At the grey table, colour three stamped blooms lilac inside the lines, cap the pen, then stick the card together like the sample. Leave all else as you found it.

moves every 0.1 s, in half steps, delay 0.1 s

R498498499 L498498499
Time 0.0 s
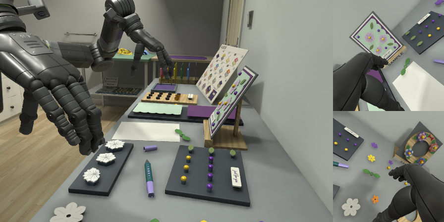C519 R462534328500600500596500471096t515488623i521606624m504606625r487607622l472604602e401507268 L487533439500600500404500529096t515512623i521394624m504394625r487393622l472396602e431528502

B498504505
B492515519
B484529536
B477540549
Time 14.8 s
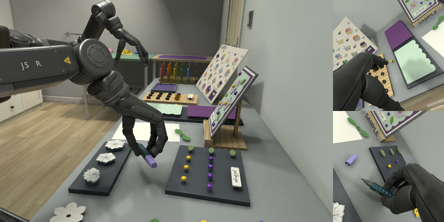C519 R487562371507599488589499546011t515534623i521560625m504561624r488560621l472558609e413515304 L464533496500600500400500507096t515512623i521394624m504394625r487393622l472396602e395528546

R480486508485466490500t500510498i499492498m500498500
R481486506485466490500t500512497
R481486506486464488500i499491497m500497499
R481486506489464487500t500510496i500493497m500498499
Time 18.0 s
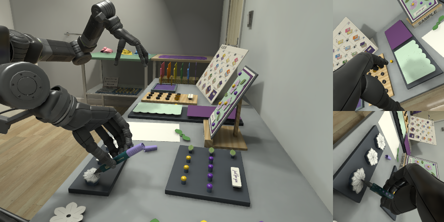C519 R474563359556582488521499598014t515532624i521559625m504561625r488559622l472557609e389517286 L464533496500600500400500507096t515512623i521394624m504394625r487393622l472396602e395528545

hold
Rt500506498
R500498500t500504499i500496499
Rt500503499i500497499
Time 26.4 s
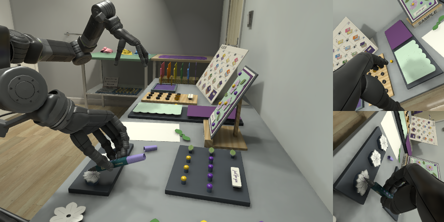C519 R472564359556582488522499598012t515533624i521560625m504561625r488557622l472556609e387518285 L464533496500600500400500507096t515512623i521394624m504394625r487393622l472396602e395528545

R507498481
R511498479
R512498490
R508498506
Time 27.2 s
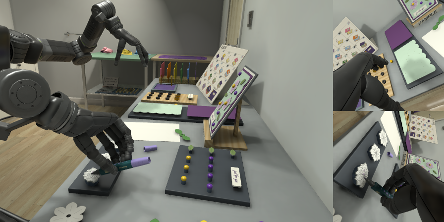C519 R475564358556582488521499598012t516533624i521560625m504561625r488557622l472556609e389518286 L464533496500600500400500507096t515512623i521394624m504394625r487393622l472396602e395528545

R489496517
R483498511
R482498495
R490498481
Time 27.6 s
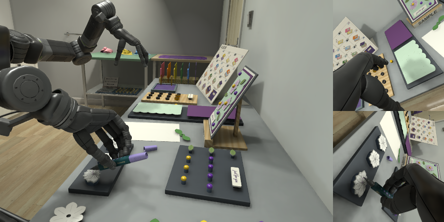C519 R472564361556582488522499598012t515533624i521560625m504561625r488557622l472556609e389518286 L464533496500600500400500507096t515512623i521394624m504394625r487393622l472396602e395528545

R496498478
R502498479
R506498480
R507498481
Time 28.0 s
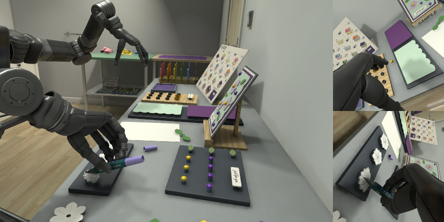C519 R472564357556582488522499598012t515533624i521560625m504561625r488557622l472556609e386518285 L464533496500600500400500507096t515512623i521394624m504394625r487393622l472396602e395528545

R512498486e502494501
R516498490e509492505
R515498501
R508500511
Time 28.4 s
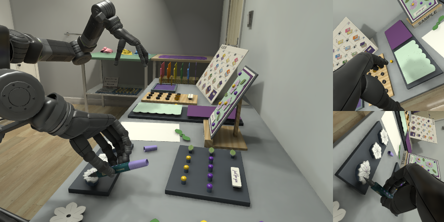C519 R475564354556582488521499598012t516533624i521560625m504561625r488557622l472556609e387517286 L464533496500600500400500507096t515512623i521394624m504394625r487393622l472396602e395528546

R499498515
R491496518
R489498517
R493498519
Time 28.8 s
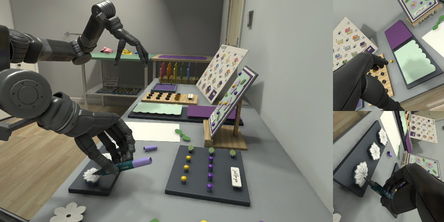C519 R475564358556582488522499598012t516533624i521560625m504561625r488557622l472556609e389517286 L464533496500600500400500507096t515512623i521394624m504394625r487393622l472396602e395528546

R495498518
R494498517
R488498514
R486498511
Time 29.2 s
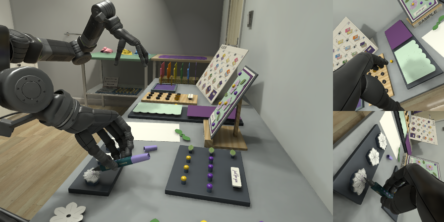C519 R474564361556582488522499598012t516533624i521560625m504561625r488557622l472556609e390517287 L464533496500600500400500507096t515512623i521394624m504394625r487393622l472396602e395528546

R485498499
R487498486
hold
hold
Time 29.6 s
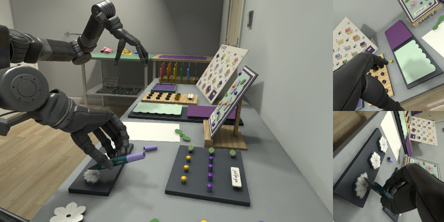C519 R472564360556582488522499598012t516533624i521560625m504561625r488557622l472556609e388517286 L464533496500600500400500507096t515512623i521394624m504394625r487393622l472396602e395528546

hold
R498498499
hold
R499498497
R501498494
R503500490
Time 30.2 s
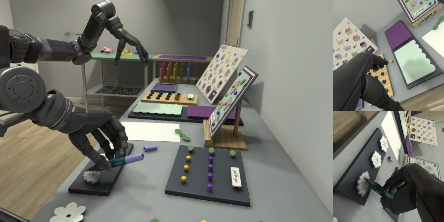C519 R472564360556582488522499598012t516533624i521560625m504561625r488557622l472556609e388517286 L464533496500600500400500507096t515512623i521394624m504394625r487393622l472396602e395528546

R504500488
R505500491
R503498495
R500498496
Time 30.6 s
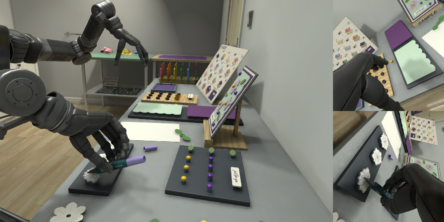C519 R473565358556582488521499598012t516533624i521560625m504561625r488557622l472556609e388518286 L464533496500600500400500507096t515512623i521394624m504394625r487393622l472396602e395528546

R499498493
R504498488
R508498484
R507496490
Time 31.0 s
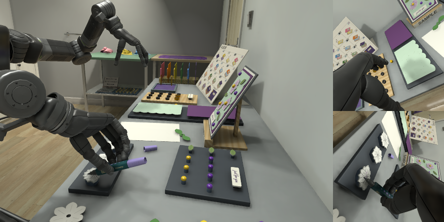C519 R473565357556582488521499598012t516533624i521560625m504561625r488557622l472556609e387518285 L464533496500600500400500507096t515512623i521394624m504394625r487393622l472396602e395528546

R501496507
R495496518
R495498518
R494498515
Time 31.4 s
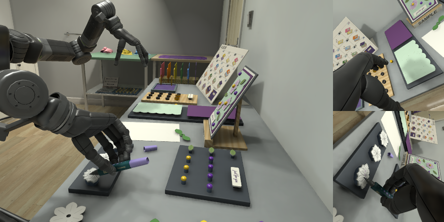C519 R474565358556582488522499598012t516533624i521560625m504561625r488557622l472556609e388518286 L464533496500600500400500507096t515512623i521394624m504394625r487393622l472396602e395528546

R491498518
R488498510
R490498493
R495498479
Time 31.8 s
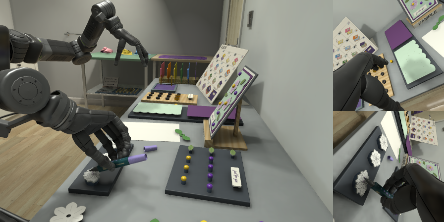C519 R472565360556582488522499598012t516533624i521560625m504561625r488557622l472556609e388518286 L464533496500600500400500507096t515512623i521394624m504394625r487393622l472396602e395528546

R498498481
R503498481
R509498478
R513498484
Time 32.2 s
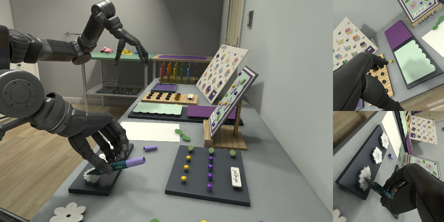C519 R473565356556582488522499598012t516533624i521560625m504561625r488557622l472556609e386518285 L464533496500600500400500507096t515512623i521394624m504394625r487393622l472396602e395528546

R512498499e508492502
R504498513
R497496519
R493496521
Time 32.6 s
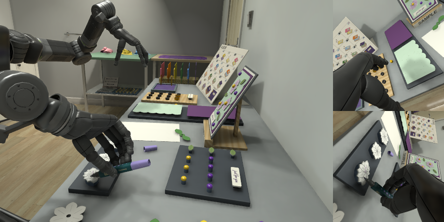C519 R475565356556582488522499598012t516533624i521560625m504561625r488557622l472556609e388517286 L464533496500600500400500507096t515512623i521394624m504394625r487393622l472396602e395528545

R493498521
R493498519
R485498515
R482498504
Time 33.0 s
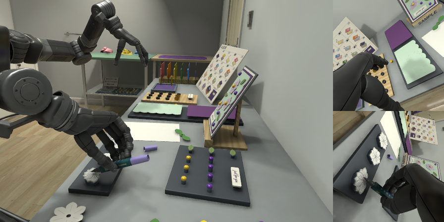C519 R473565361556582488521499598012t516533624i521560625m504561625r488557622l472556609e390517287 L464533496500600500400500507096t515512623i521394624m504394625r487393622l472396602e395528545

R487498486
R494498477
R499498477
R503498481
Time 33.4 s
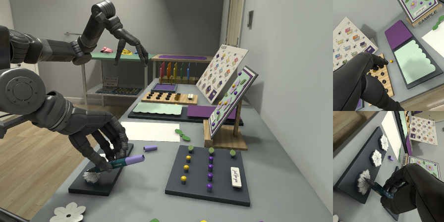C519 R472565358556582488522499598012t516533624i521560625m504561625r488557622l472556609e387517285 L464533496500600500400500507096t515512623i521394624m504394625r487393622l472396602e395528545

R506498483
R511498483
R515498485
R516498495
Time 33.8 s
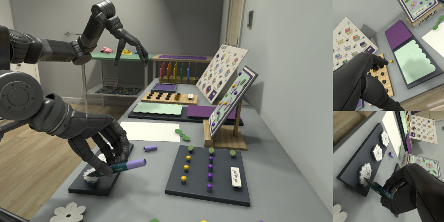C519 R474565355556582488522499598012t516533624i521560625m504561625r488557622l472556609e386517285 L464533496500600500400500507096t515512623i521394624m504394625r487393622l472396602e395528545

R512498506
R503498515
R494498517
R488498519
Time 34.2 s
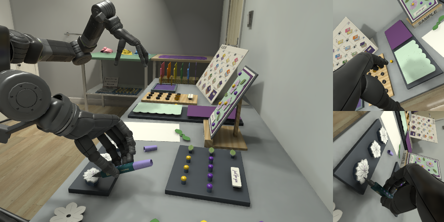C519 R476565357556582488522499598012t516533624i521560625m504561625r488557622l472556609e389517286 L464533496500600500400500507096t515512623i521394624m504394625r487393622l472396602e395528545

R491498518
R495498518
R494498517
R490498515
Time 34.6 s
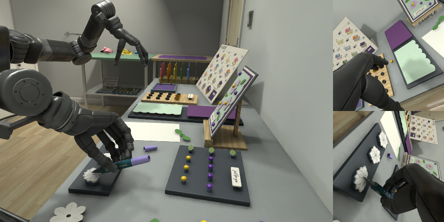C519 R475565360556582488522499598012t516533624i521560625m504561625r488557622l472556609e390518287 L464533496500600500400500507096t515512623i521394624m504394625r487393622l472396602e395528545

R486498513
R487498504
R486498493
R489498487
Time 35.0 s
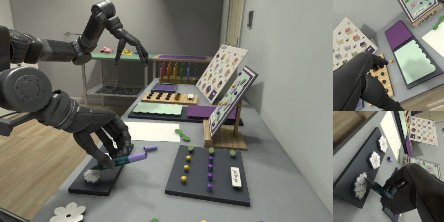C519 R472565362556582488522499598012t516533624i521560625m504561625r488557622l472556609e389518286 L464533496500600500400500507096t515512623i521394624m504394625r487393622l472396602e395528545

hold
hold
hold
R501496498499500497500t501508498i499494498m500498499r500498499
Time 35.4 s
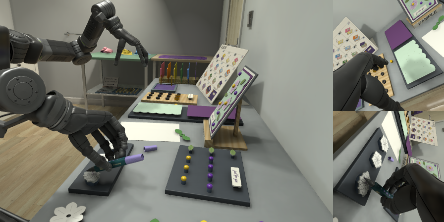C519 R471565360556582488521499598012t516533624i521560625m504561625r488557622l472556609e388518286 L464533496500600500400500507096t515512623i521394624m504394625r487393622l472396602e395528545

R501494498499500493500t501515496i499491497m500496499
R504492497497500487500t502519494i499488496m500495498r500497499e495496497
R504492497497500485500
R506490497497500485500t501516494
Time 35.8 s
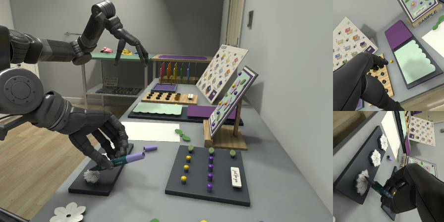C519 R473563360563577487521499598010t516535624i521560626m503560625r487555621l472556609e387517285 L464533496500600500400500507096t515512623i521394624m504394625r487393622l472396602e395528545

R505490498497500485500t501514496i500489497
R504490497497500487500t500513496i500490497m501497499r500499500
R501492498498500490500t500511496i500491497
Rt500510497i499492497m501498499
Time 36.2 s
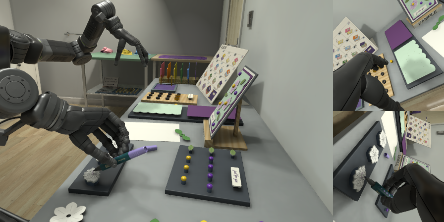C519 R474562359568572486521499598010t516534624i521559626m504560625r487555622l472556609e386518285 L464533496500600500400500507096t515512623i521394624m504394625r487393622l472396602e395528545

R500498500499500497500t500508498i499493498
Rt500508498i499494498m500499499
Rt500508498
hold
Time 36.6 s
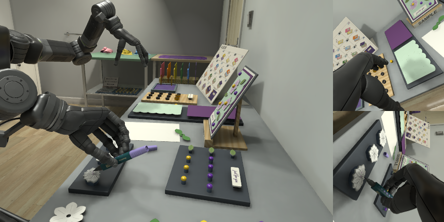C519 R474562359569571485521499598011t515533624i521559626m504560625r487555621l472556609e386518285 L464533496500600500400500507096t515512623i521394624m504394625r487393622l472396602e395528545

Rt501507498m500499500
R498500499t501508498
R498504499
R500506500
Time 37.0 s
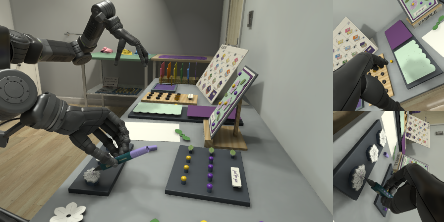C519 R474563359569571485521499598011t515533624i521559626m504560625r487554621l472556609e386519285 L464533496500600500400500507096t515512623i521394624m504394625r487393622l472396602e395528545

R500508500
R500508500
R498508499t501507498
R498504499
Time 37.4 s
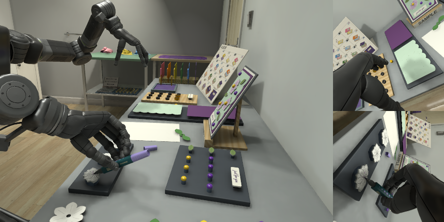C519 R475564359569571485521499598011t515533624i521559626m504560625r487554621l472556609e386519285 L464533496500600500400500507096t515512623i521394624m504394625r487393622l472396602e395528545

R498502499i500495498
hold
R500498500
R501498498t501508497i500494498
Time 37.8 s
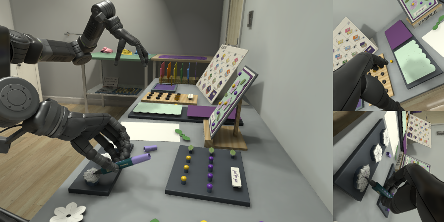C519 R475565359569571485521499598011t515533624i521559625m504560625r487554621l472556609e386520285 L464533496500600500400500507096t515512623i521394624m504394625r487393622l472396602e395528545

R499498502t501510497i500493498r500499500
R496498507
R494498508t502512496i499492497m500497499
R495498497t502513496i499491497r500499499
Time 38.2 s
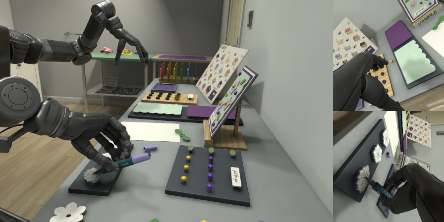C519 R475565360569571485521499598011t515534624i521559625m504560625r487554622l472556609e387520285 L464533496500600500400500507096t515512623i521394624m504394625r487393622l472396602e395528545

R497498489
R497498487
R502498488
R510498485
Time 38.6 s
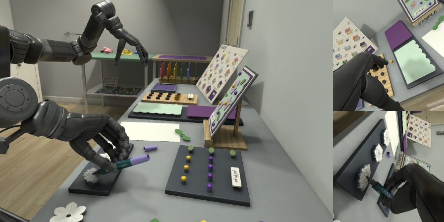C519 R474565358569571486521499598010t515534624i521559626m504560625r487553621l472556609e385520285 L464533496500600500400500507096t515512623i521394624m504394625r487393622l472396602e395528545

hold
R501496507t501511497m500498499
R494496520
R495498518
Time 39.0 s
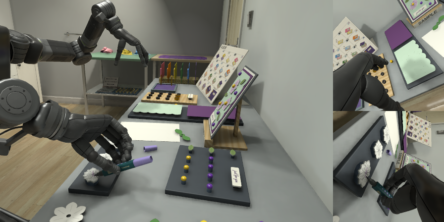C519 R475565359569571486521499598010t515534624i521559625m504560625r487553621l472556609e387520285 L464533496500600500400500507096t515512623i521394624m504394625r487393622l472396602e396528545

R495498513
R490498515
R488498510t502510497i500492498
R490498493m500499500
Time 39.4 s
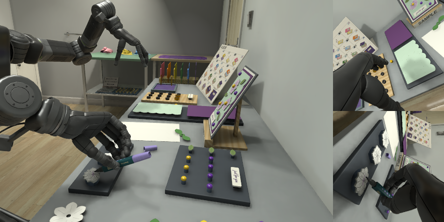C519 R474565362569571485521499598011t515534624i521559626m504560625r487553621l472556609e388520286 L464533496500600500400500507096t515512623i521394624m504394625r487393622l472396602e395528545

R493498483
Rt501509498r500501500
Rt501508498i499493498
R500498500t501507498r500501501
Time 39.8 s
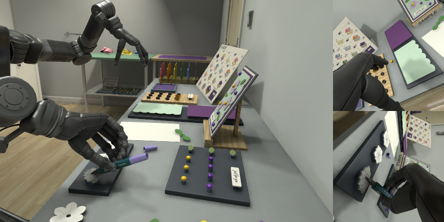C519 R473565359569571485521499598011t515534624i521559626m504560625r487554621l472556609e386520285 L464533496500600500400500507096t515512623i521394624m504394625r487393622l472396602e395528545

Rt501506499i499494498m500499500r500501501
Rt501504499i500495498
R498500504t501503499i500496498m499500500
R501500507i500497499
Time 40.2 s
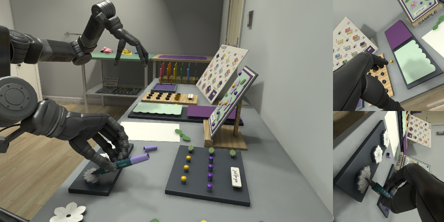C519 R474565360569571485521499598012t515533625i521559626m504560625r487555622l472556609e386520285 L464533496500600500400500507096t515512623i521394624m504394625r487393622l472396602e395528545

R499500502t501503499m500501500
R497500492t501506499i499496499m501500500r500499500
R497500487t501508498i499495498m501498499
R500498487t502509498i499494498
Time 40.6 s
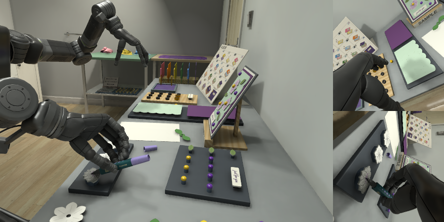C519 R474565359569571485521499598012t515533625i521559626m504561625r487554622l472556609e386520285 L464533496500600500400500507096t515512623i521394624m504394625r487393622l472396602e395528545

R506498485r500499500l500499500
R510498485
R505498498e505492503
R497496514
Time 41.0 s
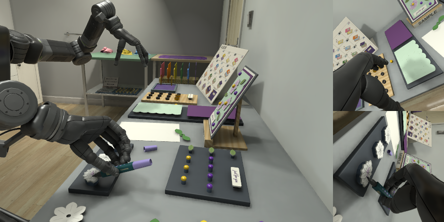C519 R476566357569571485522499598011t515534624i521559626m504560625r487553622l472555609e385520285 L464533496500600500400500507096t515512623i521394624m504394625r487393622l472396602e395528545

R494496520t501506498
R496498516m500499500
R493498514
R488498514
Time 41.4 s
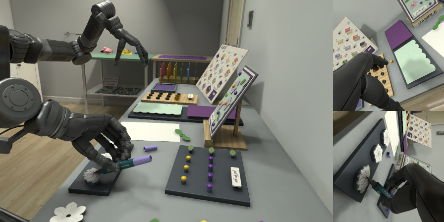C519 R475565361569571485521499598011t515533624i521559626m504560625r487553622l472555609e387520286 L464533496500600500400500507096t515512623i521394624m504394625r487393622l472396602e395528546

R488498501t501508498
R492496485
R498498478
R500498482
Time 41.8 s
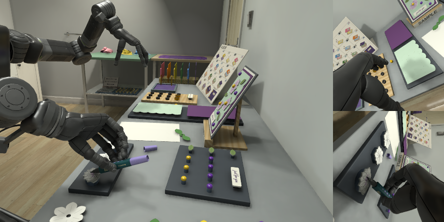C519 R473565359569571485521499598011t515534624i521559626m504560625r487553622l472555609e385519285 L464533496500600500400500507096t515512623i521394624m504394625r487393622l472396602e395528546

R507500481
R510498480t501507498
R512498490
R508498506i500494498
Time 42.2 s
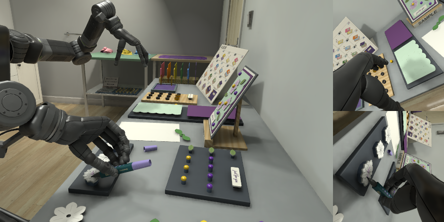C519 R475565356569571485521499598011t515534624i521559626m504560625r487553622l472555609e385519284 L464533496500600500400500507096t515512623i521394624m504394625r487393622l472396602e395528546

R500498518
R496496521
R493496521
R494498520
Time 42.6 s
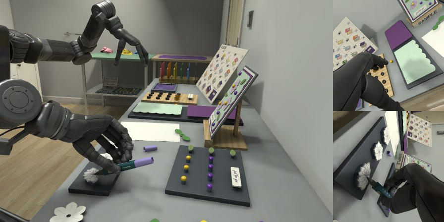C519 R476565360569571485521499598011t515534624i521559626m504560625r487553622l472555609e387520286 L464533496500600500400500507096t515512623i521394624m504394625r487393622l472396602e395528546

R487498516
R484498510
R484498496
R489498483
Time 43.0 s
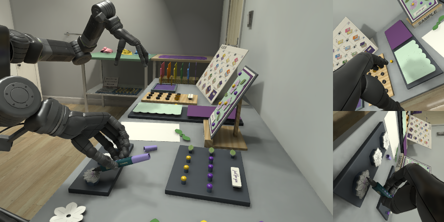C519 R473565362569571485521499598011t515534624i521559626m504560625r487553622l472555609e387520286 L464533496500600500400500507096t515512623i521394624m504394625r487393622l472396602e395528546

R496498478
R501498480
R502498488
hold
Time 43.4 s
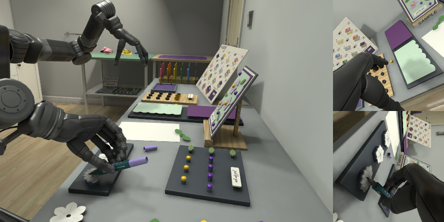C519 R473565358569571485521499598011t515534624i521559626m504560625r487553622l472555609e384520284 L464533496500600500400500507096t515512623i521394624m504394625r487393622l472396602e395528546

hold
hold
R498494499
R502490496
R511486492500500504500
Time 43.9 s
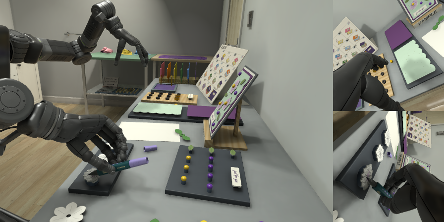C519 R473565358569571486521499598011t515534624i521559626m504560625r487553622l472555609e384519284 L464533496500600500400500507096t515512623i521394624m504394625r487393622l472396602e395528546

R521486486502502510500
R531488480504504518500e522478509
R539494473508506524500
R547496466509506530500
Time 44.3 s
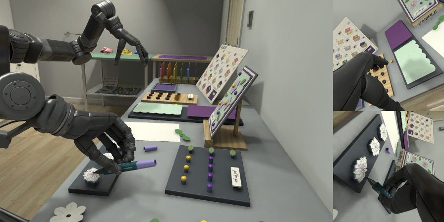C519 R480563353557581486525499597011t515534624i521559626m504560625r487553622l472555609e388516286 L464533496500600500400500507096t515512623i521394624m504394625r487393622l472396602e395528546

R548500464509506531500
R544500467509506531500
R541506469508506529500
R532514478506504523500
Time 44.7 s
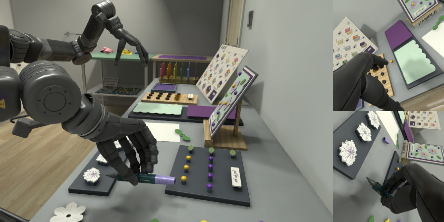C519 R489565346539592489528499596011t515534624i521559626m504560625r487553622l472555609e397516291 L464533496500600500400500507096t515512623i521394624m504394625r487393622l472396602e395528546

R523526487504502518500
R515532492504502513500
R510534494503500508500e520510513
R506532497502500505500
